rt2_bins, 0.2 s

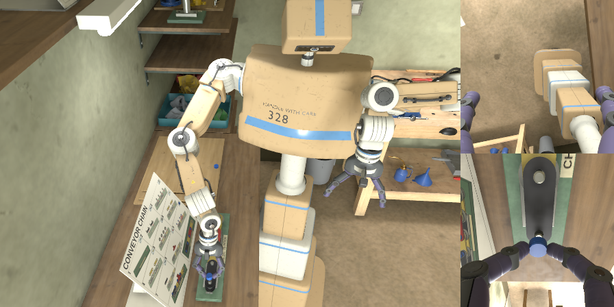R 482 -196 86, 20 4 -98, -18 98 0, 17, tips 0 -16 146, 0 18 146. L 357 202 444, 0 0 -100, 0 -100 0, 126, tips 0 75 146, 0 -74 147. Base. Camera 1121 74 1160, -75 -23 -63, -28 96 0

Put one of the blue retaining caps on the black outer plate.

0 131 129 122 128 128 133 250 128 128 128 128 128 128 128 128 128 128 128 128 0 128 128 128 128 128 128 128 128 128
